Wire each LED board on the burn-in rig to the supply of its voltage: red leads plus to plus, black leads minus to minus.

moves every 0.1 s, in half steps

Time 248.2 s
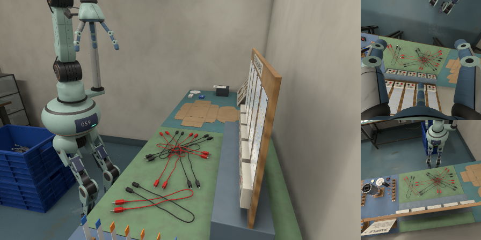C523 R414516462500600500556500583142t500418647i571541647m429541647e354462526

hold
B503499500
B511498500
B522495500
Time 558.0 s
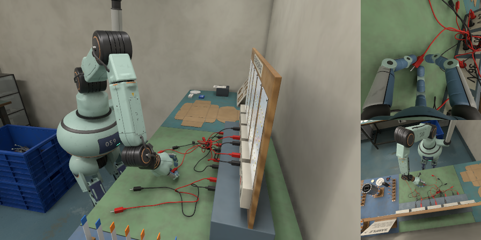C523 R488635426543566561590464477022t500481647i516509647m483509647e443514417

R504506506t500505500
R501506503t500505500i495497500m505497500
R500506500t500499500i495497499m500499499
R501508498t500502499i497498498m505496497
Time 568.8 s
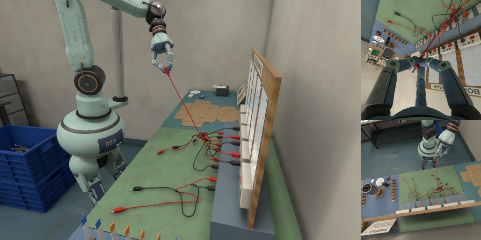C523 R483537459521582447598480508003t500488645i503502642m489507646e388460476

R493490502t497524484
R495488502t497524484
R495488502t497524484
R493488502t497524484
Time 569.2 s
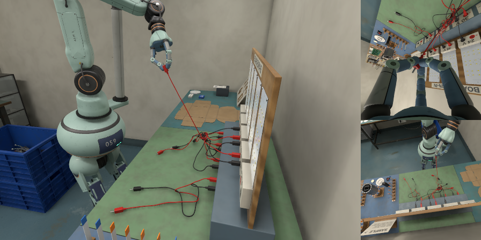C523 R482535460521582447598480508003t500488645i503502642m489507646e387460476

R493488502t497524484
R496490500t497524484
R496490500t497524484
R493488502t497524484
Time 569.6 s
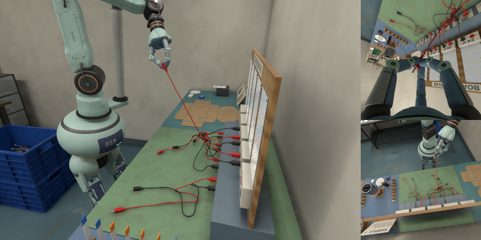C523 R481533460521582447598480508003t500488645i503502642m489507646e385460475

R493488502t497524484
R493488502t497524485
R494488500t497524485
R494488500t497524485
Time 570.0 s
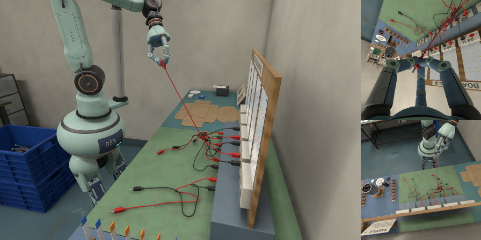C523 R480530460521582447598480508003t500488645i503502642m489507646e383460475

R493490502t497523484
R495492502t497523484i496498497
Rt498523485
R500496500t497524485
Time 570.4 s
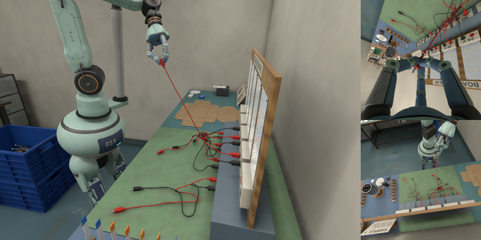C523 R479529460521582447598480508004t500488645i503502642m489507646e382460475

R500498500t497525483i494497497m527473472
Rt497525483m528473471
Rt497525483m527473471
R498496499t497525484
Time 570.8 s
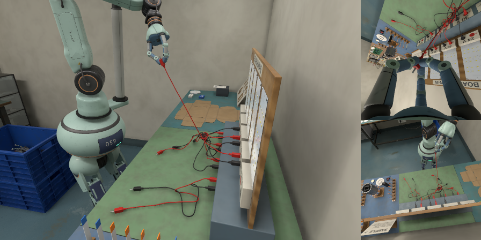C523 R479529460521582447598480508003t500488645i503502642m489507646e383460475

R496492500t497525484
R496488500t497525484m526473472
R496488500t497524484
R493488502t497524484i495497497
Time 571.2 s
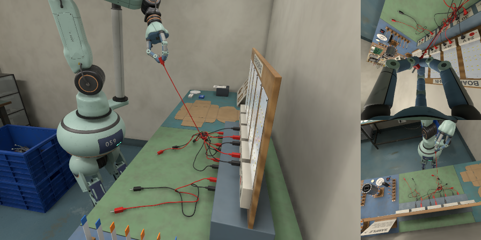C523 R478527460521582447598481508003t500488645i503502642m489507646e382460474

R493488502t497524484m526473473
R495486502t497524484
R496488500t497524484
R494488500t497524484
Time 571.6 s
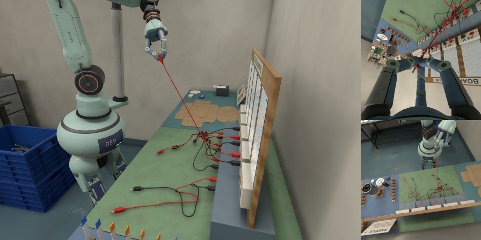C523 R478525460521582447598480508003t500488645i503502642m489507646e380460474

R493488502t497524484
R495488502t497524484
R496486500t497524484
R494486500t497524484
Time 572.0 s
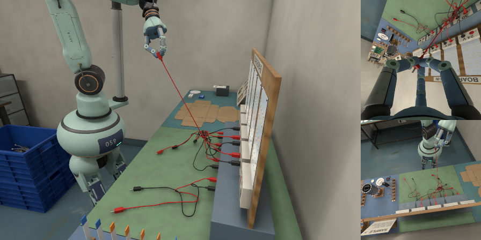C523 R477522460521582447598480508004t500488645i503502642m489507646e379461473

R493488502t497524484
R493488502499500497500t497524484
R493486502t497524484
R493486502t497524484
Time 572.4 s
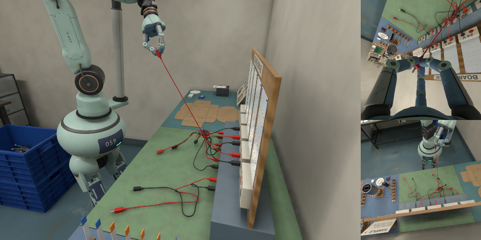C523 R476520460522582447597479508004t500488645i503502642m489507646e377461473

R496488500t497524484
R496490500t497524484
Rt497524484
Rt497524484
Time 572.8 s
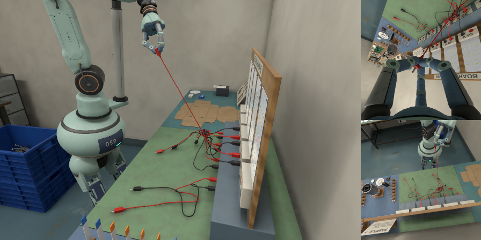C523 R475519460522582447597479508004t500488645i503502642m489507646e377461473

Rt497524484
Rt497524484
Rt497524484
Rt497524484
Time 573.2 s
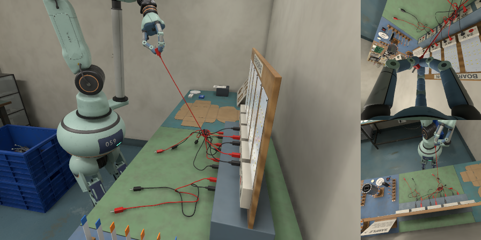C523 R475519460522582447597479508004t500488645i503502642m489507646e377461473

Rt497524484
Rt497524484
Rt497524484i495498497
Rt497524484
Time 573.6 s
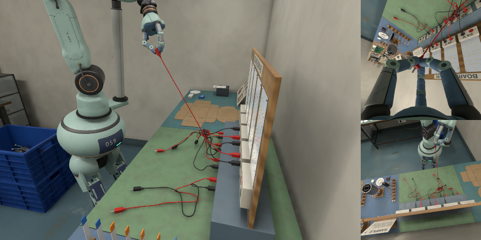C523 R475519460522582447597479508004t500488645i503502642m489507646e377461473

Rt497524484
Rt497524484
Rt497524484
R498498499t497524484
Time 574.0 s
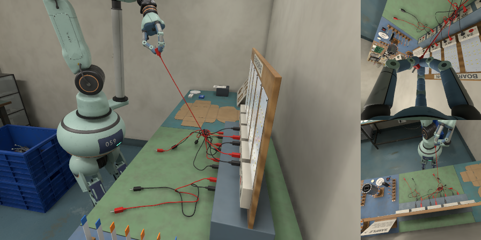C523 R475519460522582447597479508004t500488645i504502642m489507646e377461473

R505506493495494490500t497524484i495498498
R513514488491488478500t497524484
R518522481491486473500t497524484
R521528478490486475500t497524484
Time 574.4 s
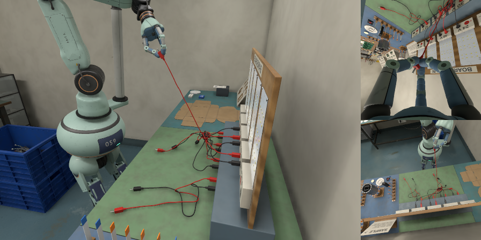C523 R478522458536576445593468516003t500488645i503502642m489507646e372462472

R524532477491488479500t497524484i496498498
R522536476494488483500t497524484
R521542474495488485500t497524484
R519546471495490490500t497524484
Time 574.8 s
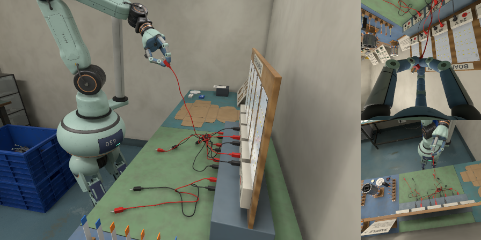C523 R484531451551566445586456527003t500488645i503502642m489507646e369462475

R518550468498490493500t497524484
R519554467501490496500t497524484
R515556465503492497500t497524484
R513560464505492498500t497524484
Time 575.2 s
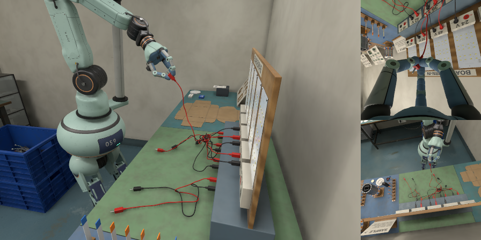C523 R488542444556565449583453531003t500488645i503502642m489507646e375461480

R511562466508492501500t497524484
R507564464510494502500t497524484
R507564464512494502500t497524484
R504566465516494504500t497524484
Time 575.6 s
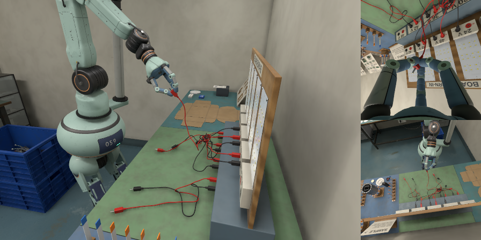C523 R490556436557570458582452531003t500488645i503502642m489507646e386459483

R503566465519496505500t497523484
R502566467521496506500t497523484
R499568468523496507500t498519489i500501501m521477480
R497570467526496505500t498517491i501501501m519479483
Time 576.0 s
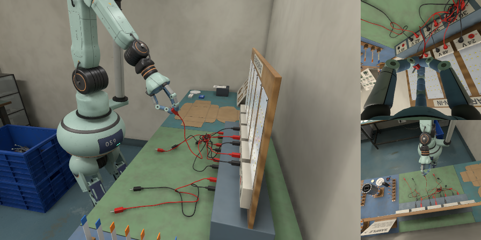C523 R490572429555579472583451526004t500488645i503502643m489507646e401460478

R497568467528496504500t498518490m520479482
R495570468530496505500t498519488m522478479
R494568470530496505500t498519488m521478480
R493570472532496506500t498519489
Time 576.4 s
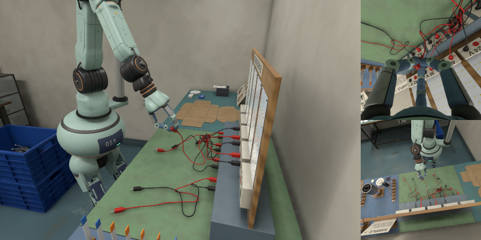C523 R489587423553585494584449517004t500488645i504503643m489507646e415464466

R493568474535494504500t498519488
R492566476535494503500t498519488i499500499
R491568478535494503500t498519488
R493566480535492504500t498519488i499499499
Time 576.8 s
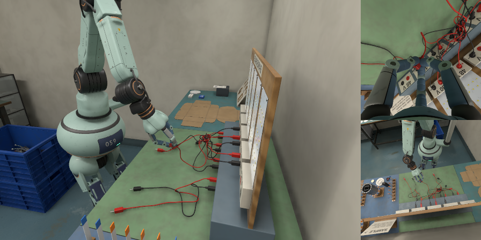C523 R487602419550585519585448507005t500488645i505503643m489508646e426474448

R491566479537490505500t498519489
R492564482537490503500t498519489m521477480
R493562485535488503500t498519489
R492560486535484504500t498520488i497498499m522477479
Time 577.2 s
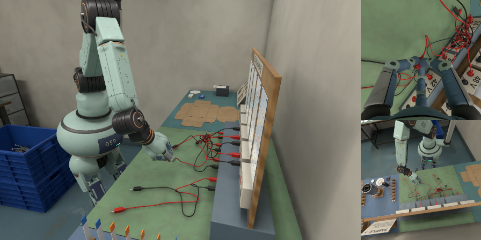C523 R485614416545578543587450501005t500488645i505503643m489508646e434491429

R493554489532482506500t498519489i499499500m521477480
R495550492530480505500t498519489
R496548494528478506500t498519489i499499499
R498550495525476507500t498519488
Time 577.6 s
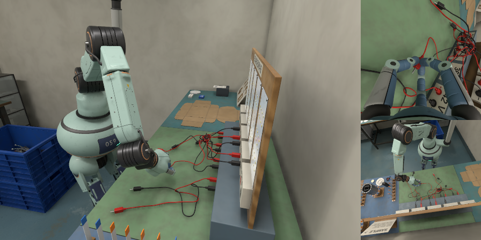C523 R483627415530566569589455504004t500488645i504503643m489508646e439511416

R501546498522472508500t498519488
R501540498520472510500t498519488
R503528499512482507500t498519488
R502520501t498519489
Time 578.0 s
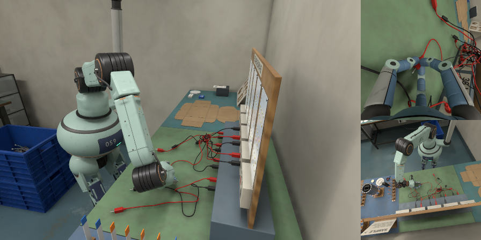C523 R483634415514558580590459514004t500488645i505503643m489508646e444529411

R499516502t498519489
R500510500t499515492m519483485
R501506498t499506497i499500500m507492495
Rt500499500i501500500m499500500
